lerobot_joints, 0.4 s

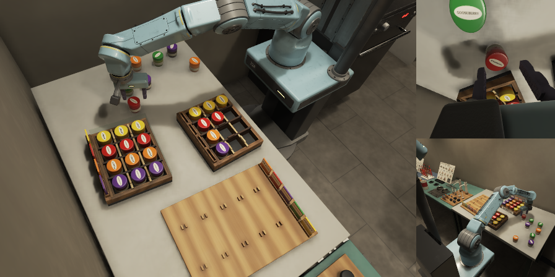R joints -8 63 -35 62 13 77 67, 719 -88 73, 0 1 -100, -90 43 1, 55. Torso joints 531. Base. Camera 914 581 861, -36 -41 -84, -83 55 9
{"j1.pos": -7.7, "j2.pos": 63.3, "j3.pos": -35.3, "j4.pos": 61.7, "j5.pos": 13.5, "j6.pos": 76.6, "j7.pos": 67.0, "grip.pos": 76, "t1.pos": 530.7, "forward.pos": 0.0, "left.pos": 0.0, "turn_left.pos": 0.0}

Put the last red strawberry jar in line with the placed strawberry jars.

{"j1.pos": -7.4, "j2.pos": 63.8, "j3.pos": -35.2, "j4.pos": 60.8, "j5.pos": 13.7, "j6.pos": 76.6, "j7.pos": 67.2, "grip.pos": 76, "t1.pos": 530.7, "forward.pos": 0.0, "left.pos": -0.1, "turn_left.pos": 0.0}
